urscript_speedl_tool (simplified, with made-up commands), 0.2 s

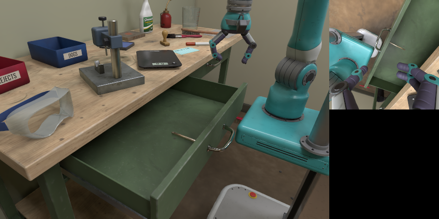R 186 191 609, 1 100 0, -100 1 7, 55, tips 0 -40 119, 10 30 111, -10 30 111. Camera 502, 1 50 86, 100 -2 0

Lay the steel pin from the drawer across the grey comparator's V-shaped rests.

speedl(in_tool([-0.036, 0.123, 0.096, -0.02, -0.01, 1.63]), a=5)
rq_move(163)
set_thumb([0.000, 0.044, -0.034])
set_index([0.000, -0.033, -0.002])
set_middle([0.000, -0.033, -0.002])
